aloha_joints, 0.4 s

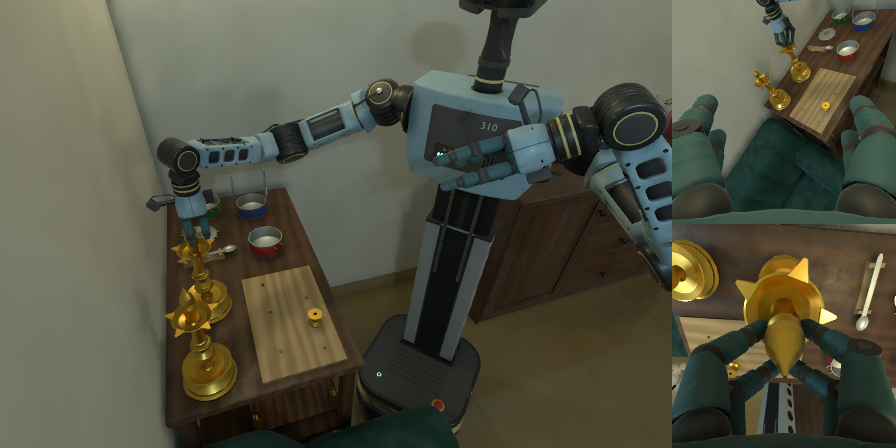R joints 46 50 -18 64 49 -106 116, 510 -513 259, 0 0 -100, -58 -81 0, 23, tips 18 -19 131, 19 20 131, -19 6 127, -19 -6 127. L joints 66 40 -26 117 -79 82 -125, 425 48 571, 19 -83 -53, -91 6 -42, 112, tips 19 66 131, 19 -66 131, -19 -66 131, -19 66 131. Torso joints 812. Base. Camera 980 154 867, -69 -40 -60, -52 86 2
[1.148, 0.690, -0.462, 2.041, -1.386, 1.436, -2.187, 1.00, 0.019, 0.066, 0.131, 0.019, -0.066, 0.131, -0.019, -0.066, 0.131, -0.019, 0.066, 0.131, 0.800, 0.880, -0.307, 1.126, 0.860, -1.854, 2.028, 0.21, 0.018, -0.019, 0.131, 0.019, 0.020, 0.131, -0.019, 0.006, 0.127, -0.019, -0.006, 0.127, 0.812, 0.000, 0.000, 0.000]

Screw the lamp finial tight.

[1.148, 0.691, -0.462, 2.043, -1.386, 1.435, -2.186, 1.00, 0.019, 0.066, 0.131, 0.019, -0.066, 0.131, -0.019, -0.066, 0.131, -0.019, 0.066, 0.131, 0.841, 0.778, -0.231, 1.060, 0.716, -1.878, 2.906, 0.08, 0.018, -0.005, 0.126, 0.019, -0.003, 0.122, -0.019, -0.002, 0.123, -0.019, 0.002, 0.123, 0.812, 0.000, 0.000, 0.000]
